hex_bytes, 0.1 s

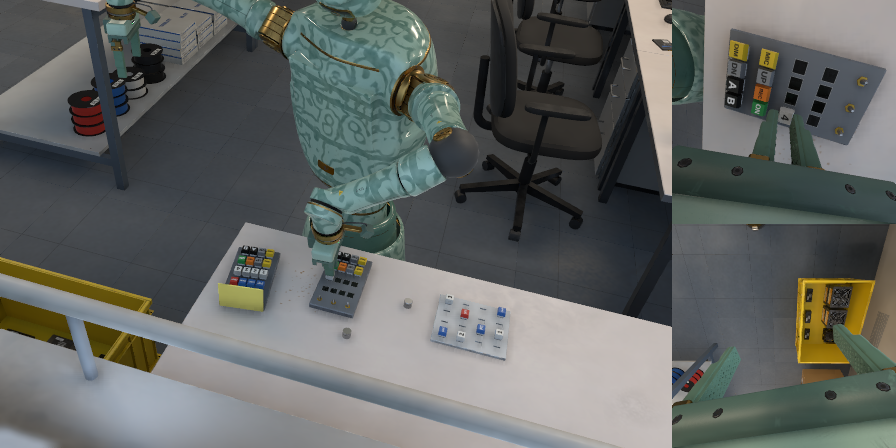R -475 763 1491, 0 100 0, -5 0 -100, 110. L 58 1021 1047, 11 98 16, -26 19 -95, 16. Base. Camera 1817, 4 65 76, 100 -7 0

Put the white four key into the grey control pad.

8008008008008008000007FE7F87EA74E7BF808DB1800800800
